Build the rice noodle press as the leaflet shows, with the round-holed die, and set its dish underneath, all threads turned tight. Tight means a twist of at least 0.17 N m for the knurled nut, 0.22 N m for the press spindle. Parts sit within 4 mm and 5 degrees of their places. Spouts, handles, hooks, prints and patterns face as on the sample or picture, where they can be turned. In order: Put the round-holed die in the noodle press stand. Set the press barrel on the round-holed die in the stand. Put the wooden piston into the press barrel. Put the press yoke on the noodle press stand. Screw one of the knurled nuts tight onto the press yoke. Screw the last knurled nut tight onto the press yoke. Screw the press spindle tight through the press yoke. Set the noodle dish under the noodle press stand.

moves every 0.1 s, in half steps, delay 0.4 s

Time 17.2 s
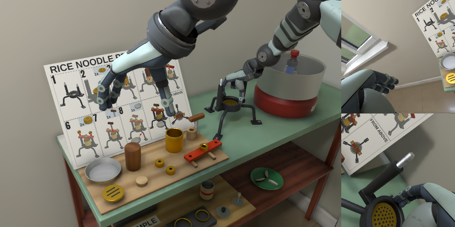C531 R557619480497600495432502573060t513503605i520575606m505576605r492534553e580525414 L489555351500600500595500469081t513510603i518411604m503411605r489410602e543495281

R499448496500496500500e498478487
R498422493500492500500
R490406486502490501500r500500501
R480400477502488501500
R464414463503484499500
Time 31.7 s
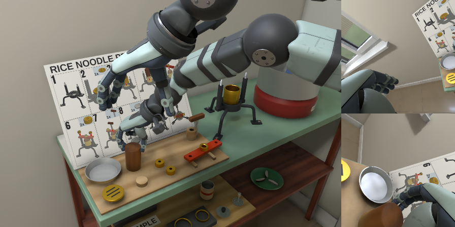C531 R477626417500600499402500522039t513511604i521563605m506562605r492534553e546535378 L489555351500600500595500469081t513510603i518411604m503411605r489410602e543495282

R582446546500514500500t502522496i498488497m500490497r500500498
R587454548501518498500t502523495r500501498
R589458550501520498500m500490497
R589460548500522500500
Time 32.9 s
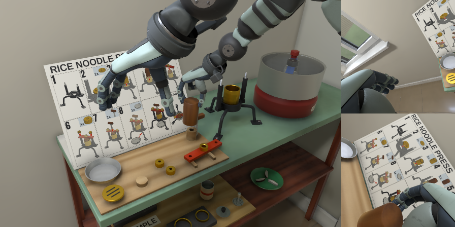C531 R522599442499600499416499554038t513511604i520562606m505562605r492536547e563506381 L489555351500600500595500469081t513510603i518411604m503411605r489410602e543495282

R582470565500520500500
R575472573500518500500
R565476576500516500500
R543482580500514500500
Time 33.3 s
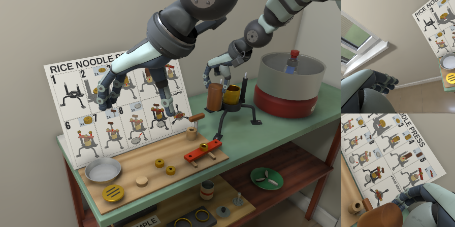C531 R541593453499600500427499568038t513511604i520562606m505562605r492536547e570501386 L489555351500600500595500469081t513510603i518411604m503411605r489410602e543495282

R522490575502510501500
R504498558503506499500
R493500535
R491500516500502500500
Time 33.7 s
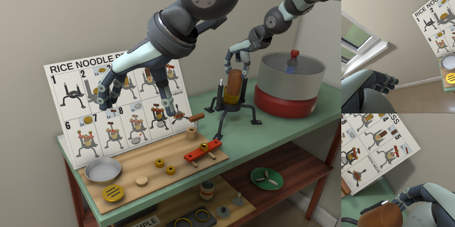C531 R556588469499600500436500577038t513511604i520562606m505562605r492536547e579502395 L489555351500600500595500469081t513510603i518411604m503411605r489410602e543495282

hold
hold
R503496497502500501500
hold
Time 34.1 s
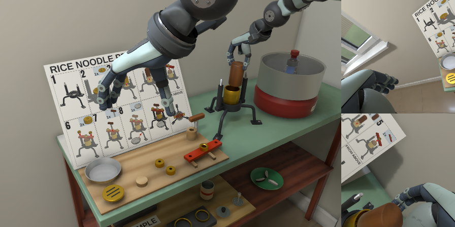C531 R556588480500600500439500579038t513511604i520562606m505562605r492536547e581506401 L489555351500600500595500469081t513510603i518411604m503411605r489410602e543495281

R501496496
R501498496
R499506497503500499500
R499516497503500497500
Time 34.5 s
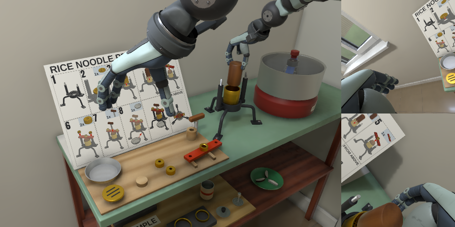C531 R556588480499600500439499579038t513511604i520562606m505562605r492536547e581506401 L489555351500600500595500469081t513510603i518411604m503411605r489410602e543495281

R499520497
R499518497
R501518496t501523496
R501522496
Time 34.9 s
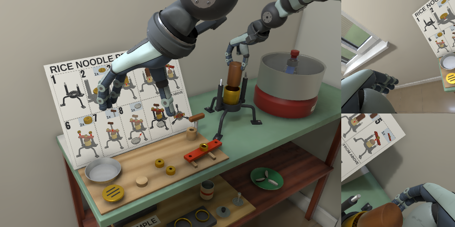C531 R556590480501600501439499579038t513511604i520562606m505562605r492536547e579507401 L489555351500600500595500469081t513510603i518411604m503411605r489410602e543495282

R503534497
R501546496
R501548496
R501542498
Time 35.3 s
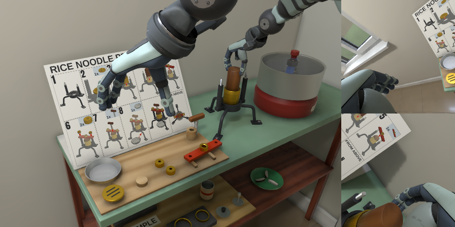C531 R556595480501600502439499579038t513511604i520562606m505562605r492536547e578509402 L489555351500600500595500469081t513510603i518411604m503411605r489410602e543495282

R501528498
R501516496
hold
hold
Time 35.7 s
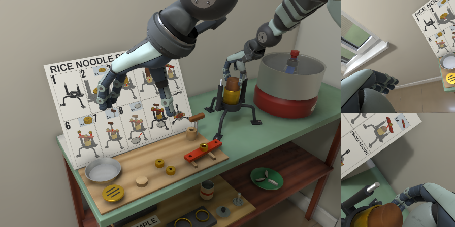C531 R556605480501600501439499579038t512511605i520562606m505562605r492536547e577514406 L489555351500600500595500469081t513510603i518411604m503411605r489410602e543495282

hold
hold
R503484499
R503472499e497494495
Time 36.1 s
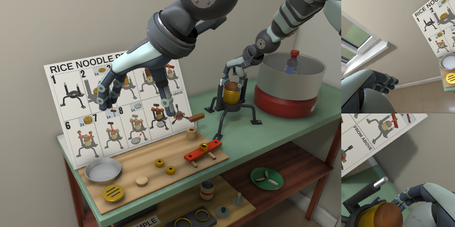C531 R556607480501600502439499579038t512511605i520562606m505562605r492536547e576516406 L489555351500600500595500469081t513510603i518411604m503411605r489410602e543495281

R501464496
R501462496
R501460496
R503460497
R503460497
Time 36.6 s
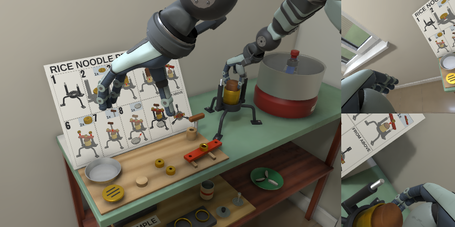C531 R556604480501600502439499579038t512511605i520562606m505562605r492536547e576514405 L489555351500600500595500469081t513510603i518411604m503411605r489410602e543495281

R503462499
R501464498
R501470496
R501480496
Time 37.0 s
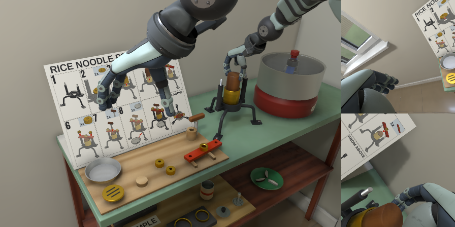C531 R556596480501600502439499579038t512511605i520562606m505562605r492536547e578510402 L489555351500600500595500469081t513510603i518411604m503411605r489410602e543495281

hold
hold
hold
R501506498
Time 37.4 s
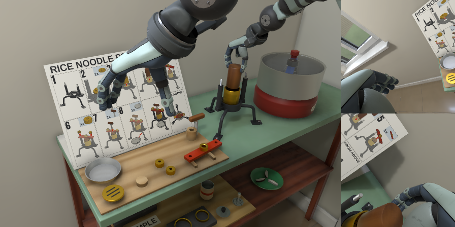C531 R556590480501600502439499579038t512511605i520562606m505562605r492536547e579507401 L489555351500600500595500469081t513510603i518411604m503411605r489410602e543495282

R501516498499500497500
R501520498
R501522498
R501532498
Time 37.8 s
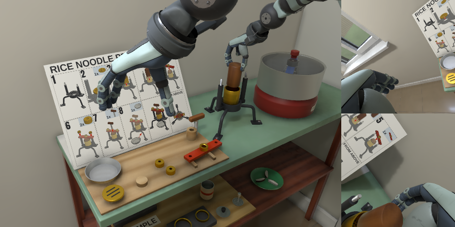C531 R556590480501600502439499579038t512511605i520562606m505562605r492536547e579507401 L489555351500600500595500469081t513510603i518411604m503411605r489410602e543495282

R501544496
R501550496
R501548496
R503536497
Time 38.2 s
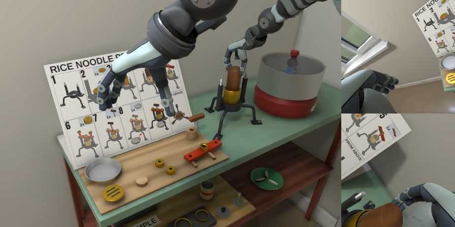C531 R556595481502600501439501579038t512511605i520562606m505562605r492536547e577510403 L489555351500600500595500469081t513510603i518411604m503411605r489410602e543495282

R501520498
R501508498
hold
hold
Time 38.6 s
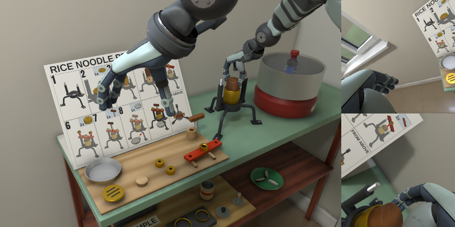C531 R556605480502600501439501579038t512511605i520562606m505562605r492536547e576516406 L489555351500600500595500469081t513510603i518411604m503411605r489410602e543495281

hold
Rt501518497i499491498m500492497
Rt500506499i499497499m500497499
Rt500499500i500501500m500501500
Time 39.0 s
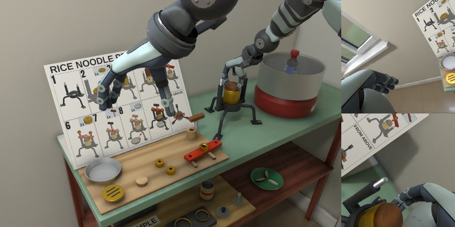C531 R556607480502600501439500579038t512511605i520562606m505562605r492536547e576516406 L489555351500600500595500469081t513510603i518411604m503411605r489410602e543495281

hold
Ri500501500m500501500
Rt501500500i500501500m500501500
Rt500498500i500503500m500503500
Rt500496500i500507500m500508500r500499502
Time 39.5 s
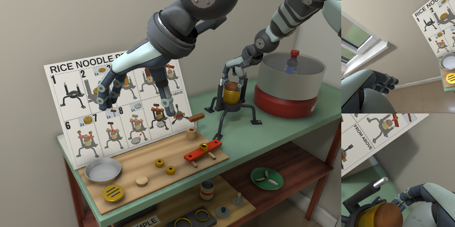C531 R556607481502600501439501579041t512509604i520563605m505562605r492536547e576516406 L489555351500600500595500469081t513510603i518411604m503411605r489410602e543495282

Rt500497500i500506500m500509500r500499504
Rt500499500m500505500r500498505
R503496497i500503500m500503500r500499505
R503484497i500503500m500502500r500499504
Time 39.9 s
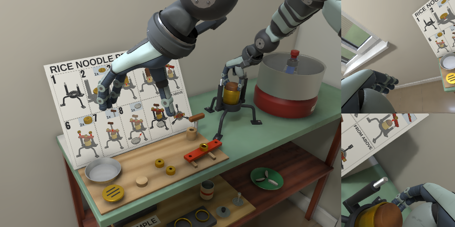C531 R556607480502600501439501579045t513507605i520565606m505564605r492536547e576516406 L489555351500600500595500469081t513510603i518411604m503411605r489410602e543495282

R503472497t500503500i500498500m500498500r500500503
R506468489t500506500i500496500m500495500r500500502
R509472478500498500500
R517468455500494500500t500505500i500495500m500495500
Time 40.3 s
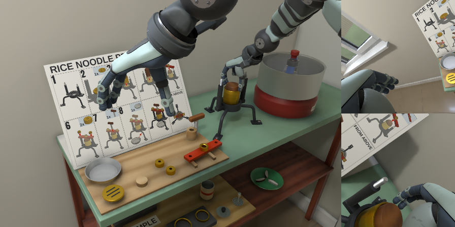C531 R556607480502600501439501579053t513506604i520571606m505572605r492534553e576516406 L489555351500600500595500469081t513510603i518411604m503411605r489410602e543495282

R520462433499490502500t500504500i500496500m500496500
R505476413499486502500i500498500m500498500
R487498405500482500500t500510499i499495499m500495499r500500499e478478453
R465524408498478499500t500501500i500499500m500499500r500500501e466498463
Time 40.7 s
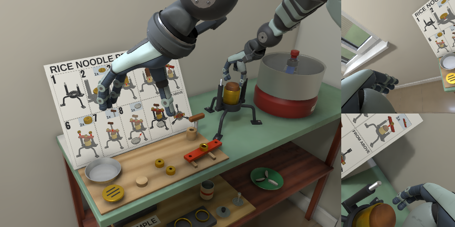C531 R557601478502600501438500579045t513510605i520568606m505568605r492534555e576510402 L489555351500600500595500469081t513510603i518411604m503411605r489410602e543495281

R450546414498476499500t500506499i500496499m500496499r500500499
R443560424497476501500t500497500i500501500m500501500r500500501
R441566430497476501500i500501500
R440564434499478502500
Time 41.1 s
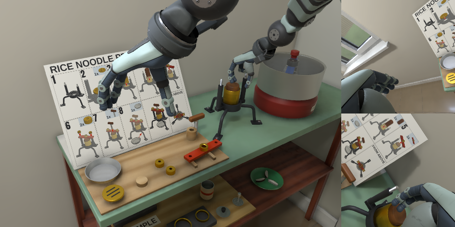C531 R556598460501600501430500572034t513517604i520563605m505563605r492534555e573504392 L489555351500600500595500469081t513510603i518411604m503411605r489410602e543495282

R439564436499478502500
R444558439499482502500
R452550448500488500500
R464536461500494500500
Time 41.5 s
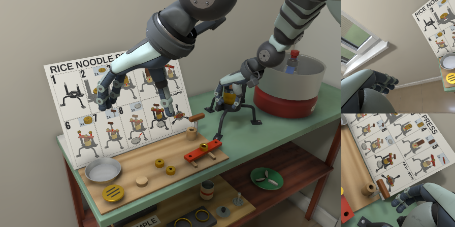C531 R543611445500600500419500558035t513516604i520563605m505563605r492534556e565510390 L489555351500600500595500469081t513510603i518411604m503411605r489410602e543495282

R477522475499496502500
R491510489
R499502496
hold
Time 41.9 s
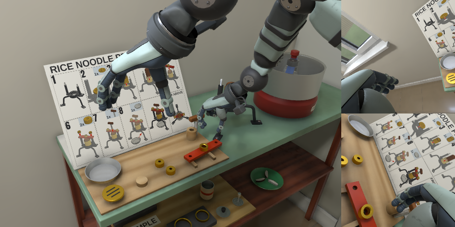C531 R531623434500600500413500549036t513515604i520564605m505564605r492534556e557518387 L489555351500600500595500469081t513510603i518411604m503411605r489410602e543495282

hold
R501512496
R501526496
R503538499
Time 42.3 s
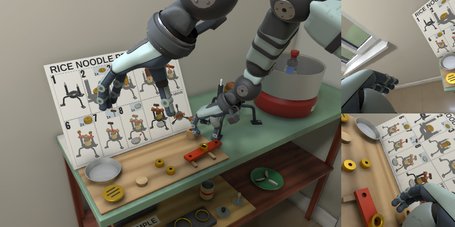C531 R529625432499600499412500548036t513515604i520564605m505564605r492534556e557519387 L489555351500600500595500469081t513510603i518411604m503411605r489410602e543495282

R503538499t500502500i500499500m500499500
R503532499t500505500i500495500m500496500
R501520498
R501508496i500495500m500496500
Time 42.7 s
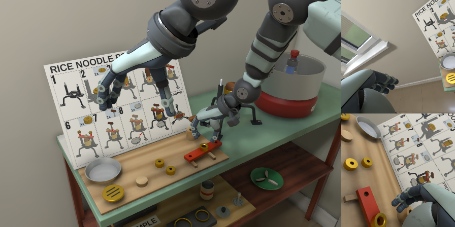C531 R529629432499600499412500548036t513515604i520564605m505564605r492534556e556523389 L489555351500600500595500469081t513510603i518411604m503411605r489410602e543495282

Rt500503500i500495500m500496500
Rt500503500i500496500m500496500
Rt500503500i500495500m500496500
Rt500503500i500495500m500496500
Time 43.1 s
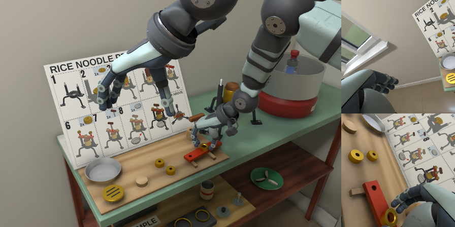C531 R529635432499600499412500548028t513519604i520560605m505560605r492534556e555527390 L489555351500600500595500469081t513510603i518411604m503411605r489410602e543495282

Rt500499500i500501500m500498500
Rt500504499i500499499r500500499
Rt501510498i499497499m500498499r500500498
Rt501512497i499495498m500497498r500500497
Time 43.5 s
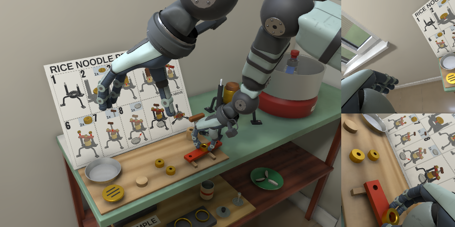C531 R529635432499600499412500548022t513521604i520555606m505555605r492534556e555527390 L489555351500600500595500469081t513510603i518411604m503411605r489410602e543495282

Rt500508498i499496499m500498499
R501498498t500508498i499495499m500496499r500500498
Rr500500498
R501496498i500494499r500500498
R503480499
R503458503t501509498r500500498
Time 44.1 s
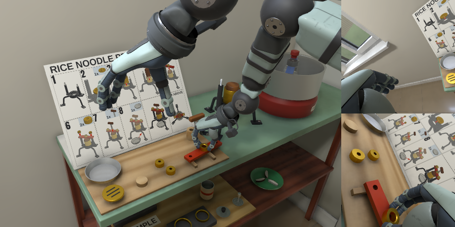C531 R529635432499600499412500548020t513522604i520555605m505556605r492534553e555527390 L489555351500600500595500469081t513510603i518411604m503411605r489410602e543495282

R508428513500502500500t501510497m500495498r500500498e514454484
R517406525501504498500t501511497e524442485
R525398540500506500500t501512497i498493498r500501498
R531400554500506500500m500495498
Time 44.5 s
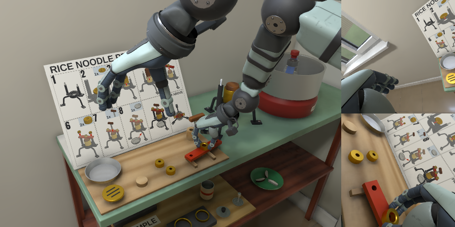C531 R529632433499600499412500548020t513522604i521554605m505555605r492534551e555524390 L489555351500600500595500469081t513510603i518411604m503411605r489410602e543495282

R537410565500506500500
R539414572500506500500r500501499
R543422575500508500500
R544424578500508500500
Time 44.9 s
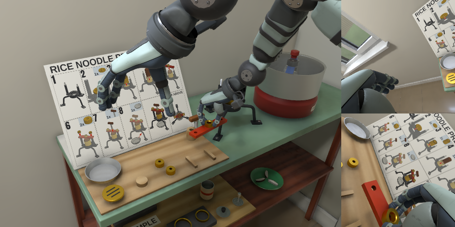C531 R534613441500600499414500551020t513523604i520555605m505555605r492535548e563511388 L489555351500600500595500469081t513510603i518411604m503411605r489410602e543495282

R547434581500506500500
R548442585502506501500
R548460585
R544476578500504500500
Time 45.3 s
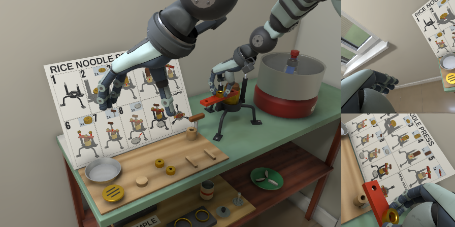C531 R543597457500600499417500555020t513523604i520555605m505555605r492535547e573504393 L489555351500600500595500469081t513510603i518411604m503411605r489410602e543495282

R533492559
R522498537
R510498516
R504496501
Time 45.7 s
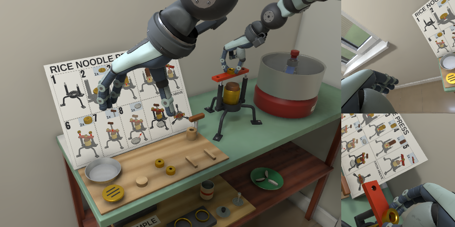C531 R553589474500600499418500558019t513523604i520555605m505555605r492535547e584506404 L489555351500600500595500469081t513510603i518411604m503411605r489410602e543495282

hold
hold
R501506498503504503500
R501514498503508503500
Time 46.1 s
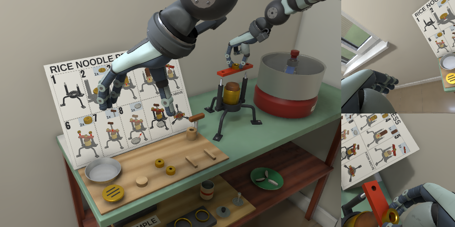C531 R556589480500600499419501558019t513523604i520555605m505555605r492535547e587509408 L489555351500600500595500469081t513510603i518411604m503411605r489410602e543495281

R501516496504506501500
R501514496
R501512496
R503512497
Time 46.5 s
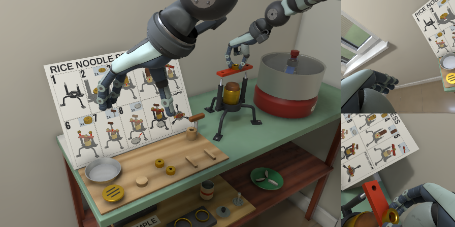C531 R556591480498600500420499560019t513523604i520555605m505555605r492535547e586509407 L489555351500600500595500469081t513510603i518411604m503411605r489410602e543495281

hold
hold
hold
hold
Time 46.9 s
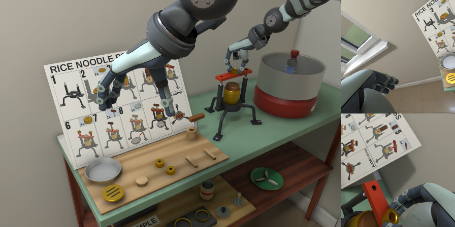C531 R556594480499600501421498561019t513523604i520555605m505555605r492535547e585510408 L489555351500600500595500469081t513510603i518411604m503411605r489410602e543495281

hold
R501496496
hold
hold
R502506494
